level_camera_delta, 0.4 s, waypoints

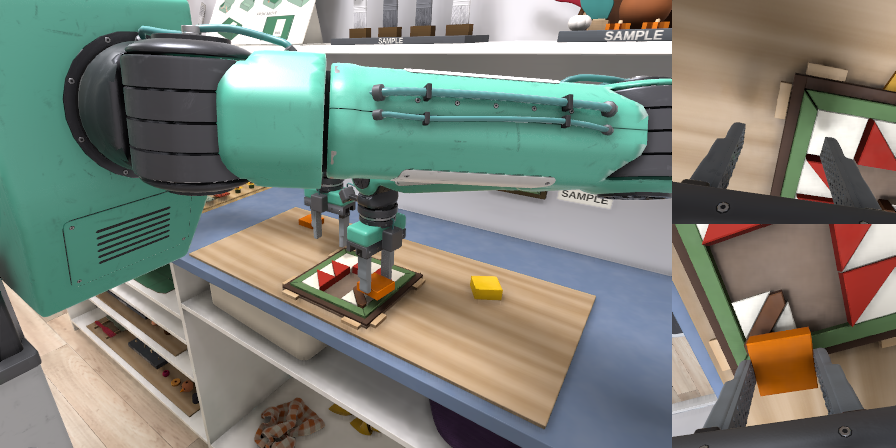R 66 412 666, 0 100 0, 71 0 71, 50. L -22 417 861, 0 100 0, 79 0 -62, 65. Base. Camera 484, -1 41 91, 100 2 0

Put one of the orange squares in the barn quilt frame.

R435509541500489500491 L473500597500502500500 B500500500
